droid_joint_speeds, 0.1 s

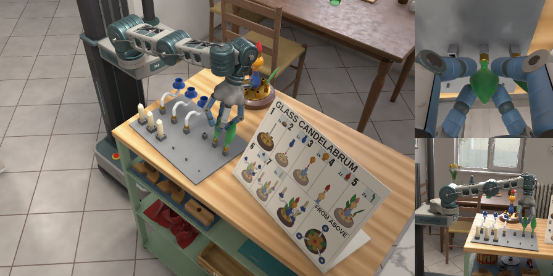R joints 51 -50 70 15 -74 111 123, 646 -155 103, -3 -35 -94, 64 -73 25, 30, tips 0 -25 157, 25 0 157, 0 24 158, -24 0 158. Torso joints 587. Base. Camera 1267 -898 1042, -47 51 -72, 74 67 0

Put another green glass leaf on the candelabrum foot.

[0.00, 0.01, 0.01, -0.01, 0.00, 0.00, -0.01, 0.82, 0.000, 0.033, -0.001, -0.019, 0.000, 0.000, 0.000, -0.030, 0.000, 0.029, 0.000, 0.000, -0.001, 0.000, 0.000, 0.00]
